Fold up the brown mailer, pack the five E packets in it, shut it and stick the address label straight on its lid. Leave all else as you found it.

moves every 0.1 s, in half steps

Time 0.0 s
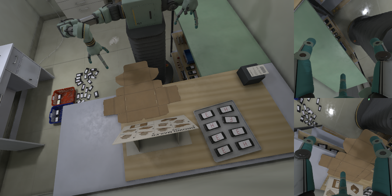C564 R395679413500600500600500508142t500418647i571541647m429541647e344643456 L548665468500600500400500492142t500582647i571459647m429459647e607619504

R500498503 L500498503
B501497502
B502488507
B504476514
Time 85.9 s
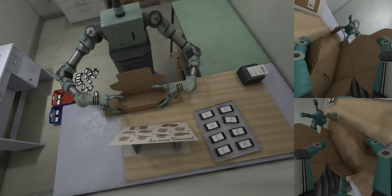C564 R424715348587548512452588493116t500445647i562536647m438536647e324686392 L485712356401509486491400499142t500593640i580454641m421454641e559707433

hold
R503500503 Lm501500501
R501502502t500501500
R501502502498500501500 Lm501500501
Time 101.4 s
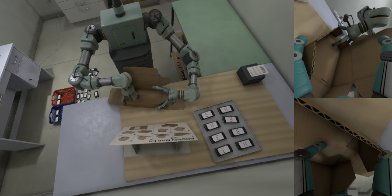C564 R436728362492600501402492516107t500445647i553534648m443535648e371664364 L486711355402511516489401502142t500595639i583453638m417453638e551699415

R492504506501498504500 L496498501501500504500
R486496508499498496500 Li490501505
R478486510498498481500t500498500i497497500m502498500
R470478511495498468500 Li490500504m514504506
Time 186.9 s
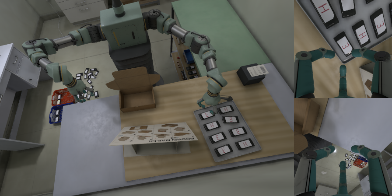C564 R379681346500600500401500490050t500467647i528516647m471516647e326624394 L567713325505598480525480405045t500534637i526485633m476486632e557660408

Lt500498496
Lt500498497i499501499m500501500
Lt500498499i496502498m503502499
Lt500498499i499500500m499500500
Lt500499499i498501499m501501499
L499496506t500499500i502499501m498499501
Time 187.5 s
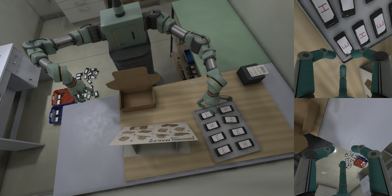C564 R379681346500600500401500490050t500467647i528516647m471516647e326624394 L567713325505598480525480405041t500530633i524486632m476486632e557659408

L501496507t500499500 B500501499
L502496509 B500501497
L506498511500498500500 B500502496
L506498513 B500502495
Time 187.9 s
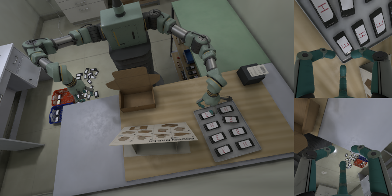C564 R378681346500600500400500490050t500467647i528516647m471516647e326624394 L567712325505598480524480405042t500529633i525486633m475486633e558659408

L508498517500496500500 B500503494
L509498518500496500500 B500504492
L511496520500494500500 B500505491
L514498524 B500505490
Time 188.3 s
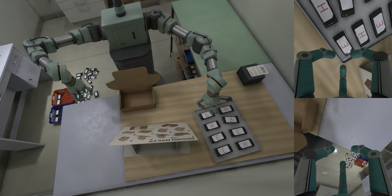C564 R377681348500600500400500492050t500467647i528516647m471516647e326624397 L567713325505598480525480405042t500529633i525486633m475486633e560660407

L514498527500494500500 B500505489
L515498529500494500500 B500506487
L518496532500494500500 B501507486
L519496533500492500500 B501507485
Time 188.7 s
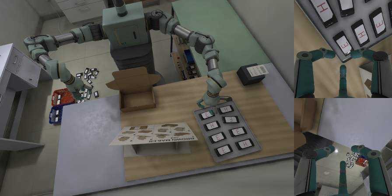C564 R375681351500600500400500496050t500467647i528516647m471516647e325624402 L566712325505598480524480405042t500529633i525486633m475486633e564660407

L522498536500492500500 B500508485
L520498538500492500500 B500508484
L524496542500492500500 B500509482
L525498544500490500500e525510531 B500509481
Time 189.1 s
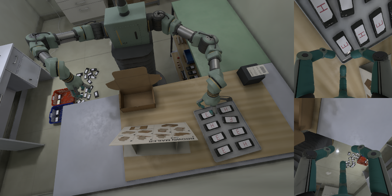C564 R372681354500600500400500501050t500467647i528516647m471516647e325624408 L567713325505598480524480405042t500529633i525486633m475486633e569660407

L525498544500490500500e525512531 B500509480
L528498547500488500500 B501510480
L528496547500490500500 B501511479
L529498549500488500500 B500511478
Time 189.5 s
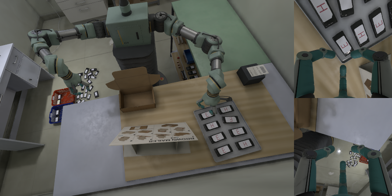C564 R369681359500600500400500507050t500467647i528516647m471516647e326624415 L566712324505598480524479405042t500529633i525486633m475486633e575662406

L530498550500488500500 B500511477
L530496553500488500500 B501511477
L531496552500488500500 B501511477
L531498552500488500500 B500511476
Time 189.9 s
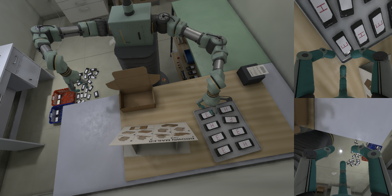C564 R367681364500600500401500514050t500467647i528516647m471516647e327624423 L566713324506598480524479405042t500529633i525486633m475486633e581662405

R498498501 L531498555500488500500 B500512475
L534496558500488500500 B501512475
L534496558500488500500 B501512475
L534498555501488502500 B500512475
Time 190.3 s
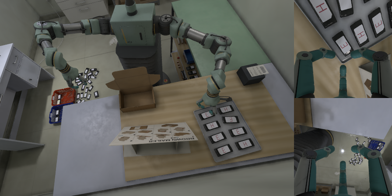C564 R364681370500600500402500521050t500467647i528516647m471516647e329624432 L566713324506598480524479405042t500529633i525486633m475486633e586662403

L532498556501488502500 B500513475
L534496558500486500500 B501513475
L534496558500486500500 B501512475
L534498555500486500500 B500512475
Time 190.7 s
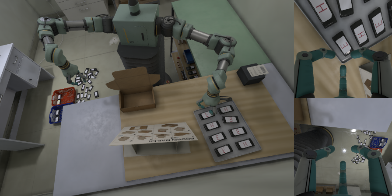C564 R362681377500600500404500529050t500467647i528516647m471516647e331624441 L566713324505598480524479405042t500529633i525486633m475486633e592661401

L532496556500488500500 B500512475
L534496558500488500500 B501512475
L534496558500488500500 B501512475
L533498553500488500500 B500512476
